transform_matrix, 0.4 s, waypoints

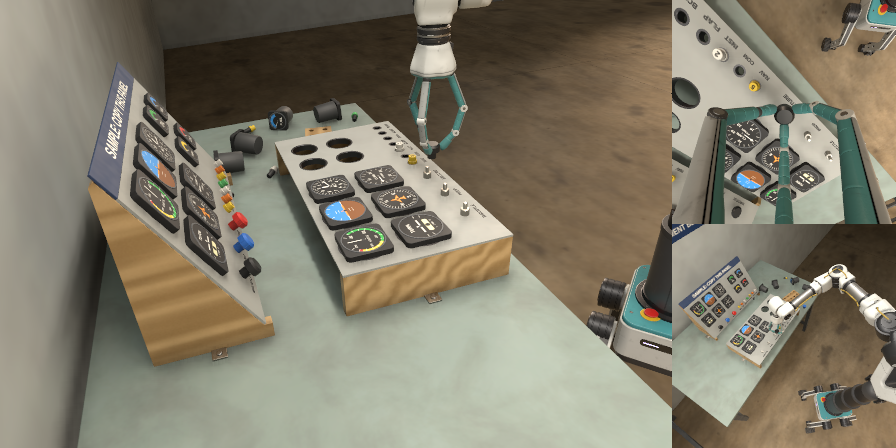R 460 -507 949, 0 0 -100, 41 91 0, 25, tips 0 -18 198, 16 10 199, -16 10 199. Base. Camera 1369 -91 1392, -68 -51 -53, -55 83 -8
matrix: -0.910 0.414 0.001 0.460 0.414 0.910 0.003 -0.507 0.000 0.003 -1.000 0.949; gripper: 0.025; thumb: 0.000 -0.018 0.198; index: 0.016 0.010 0.199; middle: -0.016 0.010 0.199
base: 0.000 0.000 0.000

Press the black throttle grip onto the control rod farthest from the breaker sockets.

matrix: -0.911 0.413 0.002 0.550 0.413 0.911 0.002 -0.416 -0.001 0.002 -1.000 0.955; gripper: 0.011; thumb: 0.000 0.006 0.189; index: -0.016 -0.009 0.183; middle: 0.015 -0.009 0.183
